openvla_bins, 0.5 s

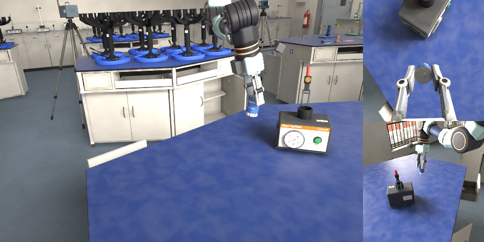R 214 -68 776, 28 84 46, 26 39 -88, 32. Base. Camera 608, -4 -92 -39

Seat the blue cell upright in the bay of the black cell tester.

186 114 115 132 66 88 50 128 128 128
